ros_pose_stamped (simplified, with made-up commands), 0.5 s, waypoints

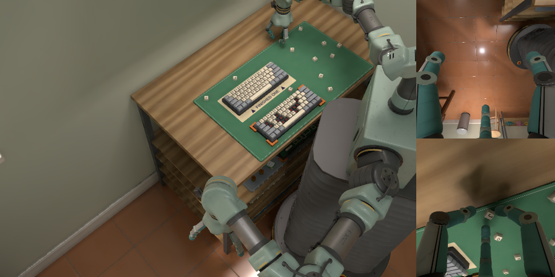R 473 -589 35, 0 1 -100, -98 -18 0, 38, tips 0 -27 146, 24 13 147, -23 13 147. L 402 432 245, 0 0 -100, 0 -100 0, 142, tips 0 82 147, 71 -41 147, -71 -41 147. Base. Camera 257 825 1386, 21 -50 -84, -94 -34 -4
right_pose: {position: {x: 0.4726, y: -0.5887, z: 0.0345}, orientation: {x: -0.767, y: 0.642, z: 0.004, w: 0.001}}
right_gripper: {position: 0.0381}
right_thumb: {thumb_x: 0.0000, thumb_y: -0.0274, thumb_z: 0.1463}
right_index: {index_x: 0.0237, index_y: 0.0133, index_z: 0.1466}
right_middle: {middle_x: -0.0229, middle_y: 0.0135, middle_z: 0.1466}
left_pose: {position: {x: 0.4023, y: 0.4323, z: 0.2452}, orientation: {x: -1.000, y: 0.000, z: 0.001, w: 0.000}}
left_gripper: {position: 0.1421}
left_thumb: {thumb_x: 0.0000, thumb_y: 0.0820, thumb_z: 0.1466}
left_index: {index_x: 0.0711, index_y: -0.0410, index_z: 0.1465}
left_middle: {middle_x: -0.0711, middle_y: -0.0410, middle_z: 0.1465}
base: {forward: 0.0000, left: 0.0000, turn_left: 0.000}

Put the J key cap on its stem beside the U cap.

right_pose: {position: {x: 0.4724, y: -0.5874, z: 0.0197}, orientation: {x: -0.767, y: 0.641, z: 0.003, w: 0.001}}
right_gripper: {position: 0.0266}
right_thumb: {thumb_x: 0.0000, thumb_y: -0.0216, thumb_z: 0.1463}
right_index: {index_x: 0.0172, index_y: 0.0106, index_z: 0.1467}
right_middle: {middle_x: -0.0174, middle_y: 0.0096, middle_z: 0.1467}
left_pose: {position: {x: 0.4026, y: 0.4328, z: 0.2449}, orientation: {x: -1.000, y: 0.000, z: 0.000, w: 0.000}}
base: {forward: -0.0002, left: 0.0000, turn_left: 0.000}
